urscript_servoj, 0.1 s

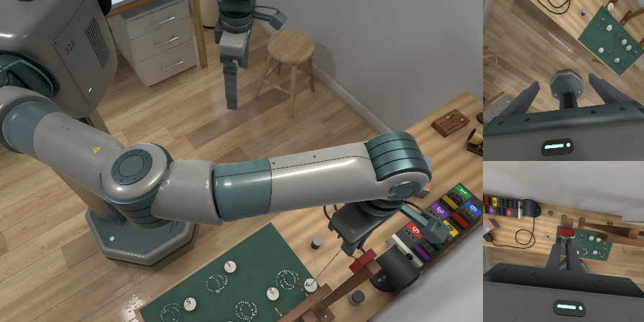R joints 104 27 -94 42 -89 98 -121, 809 -368 1222, 7 -8 -99, -71 -71 0, 12. L joints 110 14 -86 99 -70 95 -93, 522 -25 1250, 0 0 -100, 0 -100 0, 128. Torso joints 807. Camera 642 -597 1849, -10 51 -86, 98 19 -1
servoj([1.8143, 0.4664, -1.6350, 0.7288, -1.5545, 1.7067, -2.1083]) # right
rq_move(230) # right
servoj([1.9204, 0.2372, -1.5020, 1.7308, -1.2138, 1.6616, -1.6207]) # left
rq_move(0) # left
set_torso([0.807])

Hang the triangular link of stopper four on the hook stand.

servoj([1.8103, 0.4596, -1.6359, 0.7099, -1.5563, 1.7029, -2.1203]) # right
rq_move(236) # right
